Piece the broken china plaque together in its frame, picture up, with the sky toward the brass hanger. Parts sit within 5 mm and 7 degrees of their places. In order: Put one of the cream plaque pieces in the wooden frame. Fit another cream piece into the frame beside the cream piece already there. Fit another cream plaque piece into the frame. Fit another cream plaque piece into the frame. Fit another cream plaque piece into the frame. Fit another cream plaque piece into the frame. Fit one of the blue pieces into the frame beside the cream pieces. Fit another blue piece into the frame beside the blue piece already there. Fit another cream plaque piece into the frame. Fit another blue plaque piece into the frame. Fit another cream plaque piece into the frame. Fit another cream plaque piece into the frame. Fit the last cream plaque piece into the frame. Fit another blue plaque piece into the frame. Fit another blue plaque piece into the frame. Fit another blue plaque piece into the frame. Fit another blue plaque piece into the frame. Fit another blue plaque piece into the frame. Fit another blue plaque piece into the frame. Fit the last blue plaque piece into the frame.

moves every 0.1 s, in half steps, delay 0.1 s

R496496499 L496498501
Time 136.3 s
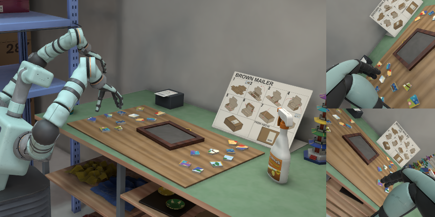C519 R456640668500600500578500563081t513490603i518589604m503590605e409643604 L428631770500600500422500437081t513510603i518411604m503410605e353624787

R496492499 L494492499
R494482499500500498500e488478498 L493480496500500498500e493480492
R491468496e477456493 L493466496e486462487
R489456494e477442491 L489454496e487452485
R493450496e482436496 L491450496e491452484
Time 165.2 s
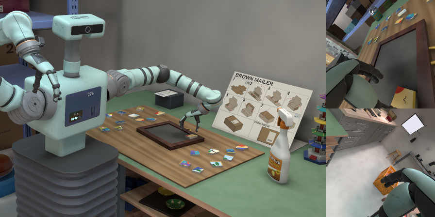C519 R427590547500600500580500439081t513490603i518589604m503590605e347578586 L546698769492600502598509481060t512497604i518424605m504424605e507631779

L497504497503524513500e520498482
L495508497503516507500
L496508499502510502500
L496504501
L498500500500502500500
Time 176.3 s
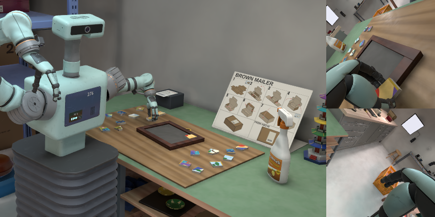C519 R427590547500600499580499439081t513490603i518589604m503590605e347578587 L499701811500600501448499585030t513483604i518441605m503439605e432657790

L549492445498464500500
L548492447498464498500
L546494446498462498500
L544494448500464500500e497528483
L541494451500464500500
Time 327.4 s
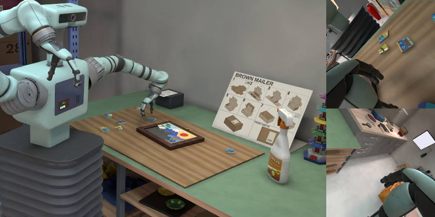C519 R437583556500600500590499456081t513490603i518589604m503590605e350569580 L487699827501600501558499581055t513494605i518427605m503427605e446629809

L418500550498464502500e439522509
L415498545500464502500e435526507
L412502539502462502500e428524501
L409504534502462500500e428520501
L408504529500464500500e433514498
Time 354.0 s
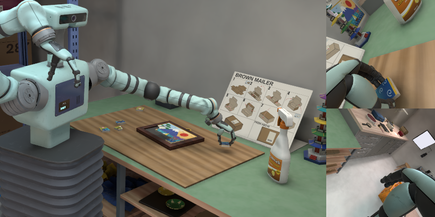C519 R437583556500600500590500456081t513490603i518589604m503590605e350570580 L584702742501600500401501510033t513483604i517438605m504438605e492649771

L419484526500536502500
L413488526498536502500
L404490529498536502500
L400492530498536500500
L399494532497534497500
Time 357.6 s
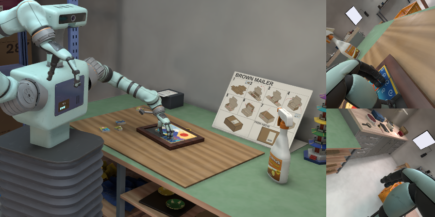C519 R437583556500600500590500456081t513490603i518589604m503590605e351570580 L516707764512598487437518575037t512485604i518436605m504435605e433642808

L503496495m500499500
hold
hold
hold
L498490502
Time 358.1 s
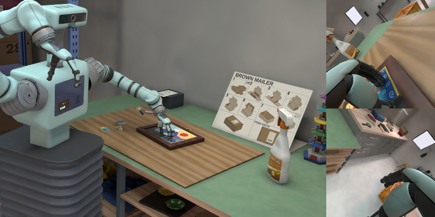C519 R437583556500600500590500456081t513490603i518589604m503590605e351570580 L517706763512598487437518575040t512487604i518435605m503434605e434642808

L498484502
L495478503500498500500
L493474505500496500500t500503500i500497500m500498500
L483476513500490500500t500508500i500492500m500492500
L472482525500484500500i500492500
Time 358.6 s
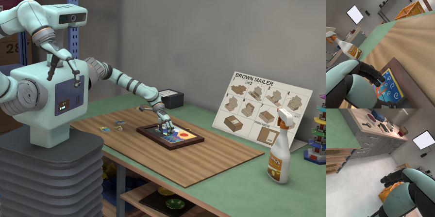C519 R437583556500600500590500456081t513490603i518589604m503590605e351570580 L515701765512598487433518572045t512489604i518432605m503432605e431637810

L460486536503476505500
L450488543507470508500e448458505
L446492544508468510500e439476499
L445494546507468514500e434492494
L447496548507466514500e431506487
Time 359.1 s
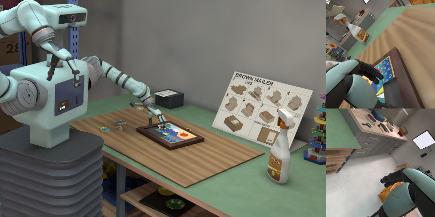C519 R437583556500600500590500456081t513490603i518589604m503590605e351569580 L501699777507600495415508552055t512494604i518427605m503427605e415629810

L446496550507466514500e428520481
L444498552504466509500e420532471
L442500553503464505500e414538461
L439500555502462502500e418542452
L439500555500464502500e420546444
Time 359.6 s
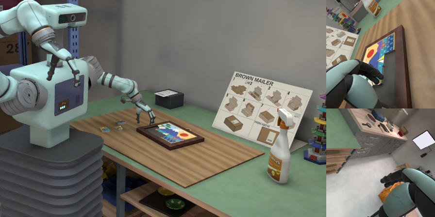C519 R437583556500600500590499456081t513490603i518589604m503590605e351569580 L485699792501600500402501520056t512494604i518427605m503427605e392638801

L439502555500464500500e429548438
L442504553500464500500e442552435
L442504553500464502500e451552432
L442504553502462502500e461550432
L442506553502462500500e471548435
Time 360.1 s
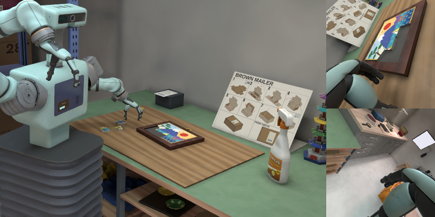C519 R437583556500600500590499456081t513490603i518589604m503590605e351569580 L470700806500600499401500489056t512494604i518427605m503427605e378649787

L444510553500464500500e477536446
L449510548500468500500e483516464
L456510542502472502500e487506475
L469512530502480502500
L482512517500488500500
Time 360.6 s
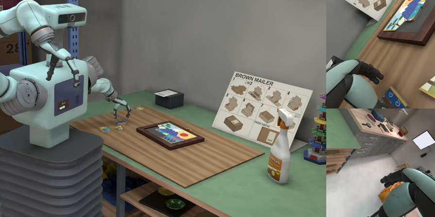C519 R436583556501600500590499456081t513490603i518589604m503590605e351569580 L456703819500600500409500459056t512494604i518427605m503427605e372656774

L492506509
hold
hold
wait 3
L506498499
hold
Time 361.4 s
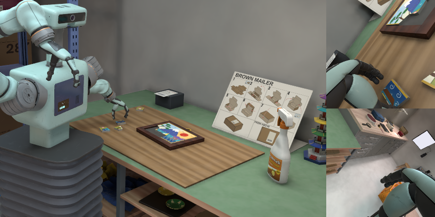C519 R437583556501600500590499456081t513490603i518589604m503590605e350569580 L454705820500600499410500456056t512494604i518427605m503427605e372657772

hold
L502498500
hold
L502500500
L504512501
L504524501
L504526501
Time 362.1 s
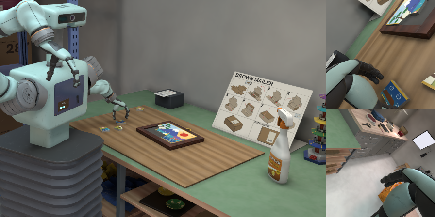C519 R436583556501600500590499456081t513490603i518589604m503590605e350569580 L455706820500600500410500456056t512494604i518427605m503427605e372658772

L502522498t500496500i500503500m500503500
L500514500t500494500i500509500m500508500
Li500507500m500510500
L502500498t500495500i500505500m500505500
Lt500499500i500501500m500499500
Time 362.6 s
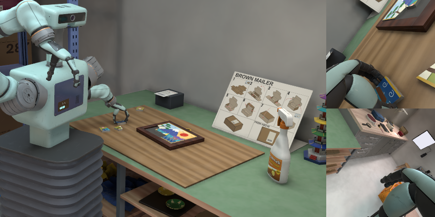C519 R437583556501600500590499456081t513490603i518589604m503590605e350569580 L455711821500600499410500456045t512491604i518432605m503434605e374661771

Lt501495500i500503500m500500499
Lt501490499i500505499m500502499
L502496500t501488499i500507499m500504499
L502486500
L505474497502502500500t501489499i500508500m500505500
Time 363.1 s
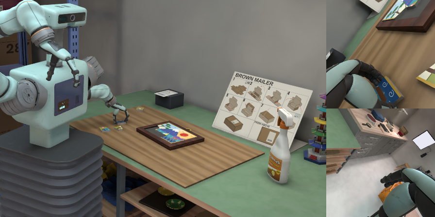C519 R437583556500600500590499456081t513490603i518589604m503590605e350569580 L455710820500600499410500456044t512489604i518433605m503433605e373660771

L510472490500508500500
L520474484500516500500e503490515
L532476474500524500500i499508499m500504499e508492520
L542480464500530500500e516504520
L548482459500534500500e528524512
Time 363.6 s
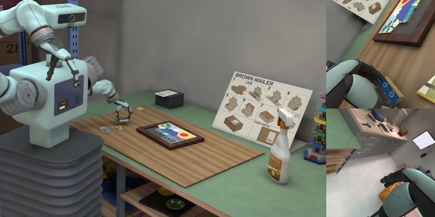C519 R436583556501600500590499456081t513490603i518589604m503590605e351570580 L462704814500600500404500472043t513490604i518433606m503434605e375658776

L548484459500536500500e535534509
L548486459500538500500e535520520
L548490457500538500500e533506529
L548490457498538500500e534500534
L548492459498538500500
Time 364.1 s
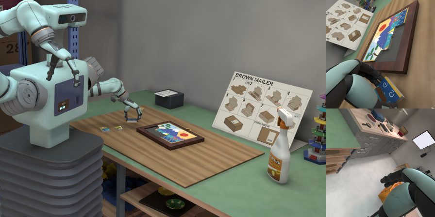C519 R437583556500600500590499456081t513490603i518589604m503590605e351570580 L473701804500600500400500504043t513490604i517433606m503434605e382663780

L548492457500538500500
L548494457500536500500
L548494457498536500500
L548494457498536500500e553504530
L548496459498536498500e555510522
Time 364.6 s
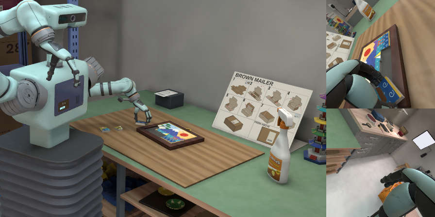C519 R437583556500600500590499456081t513490603i518589604m503590605e351570580 L486700792500600500408500539043t513490604i517433606m503434605e394662790

L545496461497536493500
L545496461494536491500t500488499
L543498460492536490500e551502519
L543500462491536492500e554504516
L543502462491534492500
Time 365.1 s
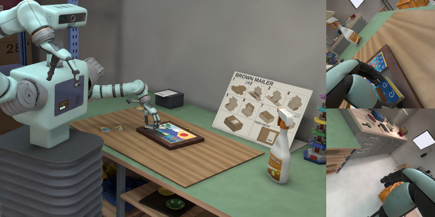C519 R437583556500600500590499456081t513490603i518589604m503590605e351570580 L500700780506600493430509571044t512490605i517434605m503434605e412665796

L540502464491530494500
L535506471495528497500
L525508479498520498500
L515508485498512498500
hold
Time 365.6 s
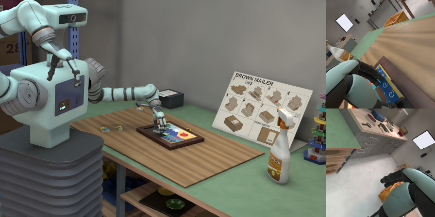C519 R437583556500600500590500456081t513490603i518589604m503590605e351570580 L509703772507599487448515584044t512490605i517434605m503434605e424667796

L500498498
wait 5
L498498500
hold
L498496500
hold
hold
